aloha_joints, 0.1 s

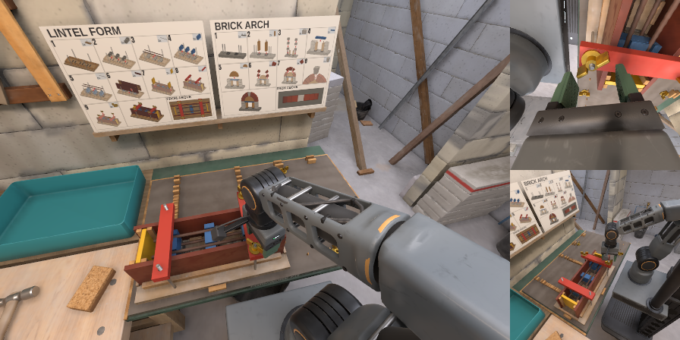R joints -21 -25 142 0 62 91, 263 79 197, 1 0 -100, 94 35 1, 61. Torso joints 525. Base. Head -12 44. Camera 19 149 677, 71 -15 -69, -21 -98 0
[-0.374, -0.432, 2.485, -0.003, 1.081, 1.592, 0.65, 0.525, 0.000, 0.000, 0.000, -0.209, 0.767]

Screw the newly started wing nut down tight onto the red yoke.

[-0.452, -0.431, 2.485, 0.000, 1.085, 1.651, 0.65, 0.525, 0.000, 0.000, 0.000, -0.208, 0.766]
